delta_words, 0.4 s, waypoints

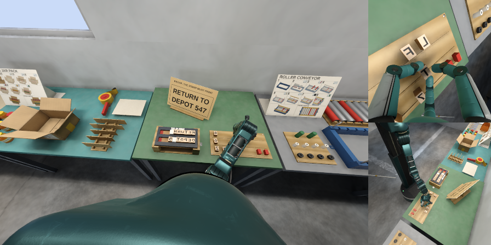R 385 676 362, 54 84 -3, 36 -27 -89, 25, tips 0 -24 152, 12 7 148, -21 12 152. Base. Camera 1554, 0 81 59, 100 0 0

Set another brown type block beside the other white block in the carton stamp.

R left 139 up 53 away 11 tipaway 0 close 15t500509497i500500500m511494496 B500500500
